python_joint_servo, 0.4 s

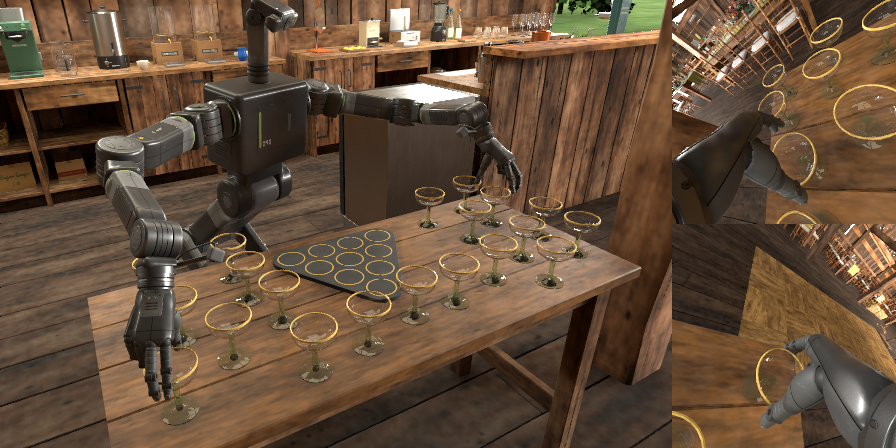R joints 98 71 -105 57 -106 48 -139, 535 -689 840, 0 0 -100, 71 -71 0, 96, tips 15 -12 123, 23 106 124, 6 106 125, -10 40 66, -21 39 59. L joints 75 52 -59 75 61 -64 20, 643 380 871, 0 0 -100, -100 0 0, 96, tips 15 12 123, 23 -106 124, 6 -106 125, -10 -40 66, -21 -39 60. Torso joints 219. Base. Camera 1185 -998 1423, -59 68 -43, 76 64 -2
right.servo_j([1.707, 1.240, -1.831, 0.988, -1.851, 0.840, -2.424])
right.gripper.move(0.096)
right.move_thumb(0.015, -0.012, 0.123)
right.move_index(0.023, 0.106, 0.124)
right.move_middle(0.006, 0.106, 0.125)
right.move_ring(-0.010, 0.040, 0.066)
right.move_little(-0.021, 0.039, 0.059)
left.servo_j([1.301, 0.904, -1.023, 1.305, 1.073, -1.121, 0.344])
left.gripper.move(0.096)
left.move_thumb(0.015, 0.012, 0.123)
left.move_index(0.023, -0.106, 0.124)
left.move_middle(0.006, -0.106, 0.125)
left.move_ring(-0.010, -0.040, 0.066)
left.move_little(-0.021, -0.039, 0.060)
torso.move(0.219)
base.move(0.000, 0.000, 0.000)

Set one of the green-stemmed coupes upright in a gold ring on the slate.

right.servo_j([1.702, 1.238, -1.831, 0.985, -1.850, 0.836, -2.424])
right.gripper.move(0.090)
right.move_thumb(0.015, -0.004, 0.124)
right.move_index(0.023, 0.094, 0.125)
right.move_middle(0.006, 0.098, 0.125)
right.move_ring(-0.010, 0.041, 0.066)
left.move_middle(0.005, -0.106, 0.125)
left.move_ring(-0.010, -0.041, 0.066)
left.move_little(-0.021, -0.039, 0.061)
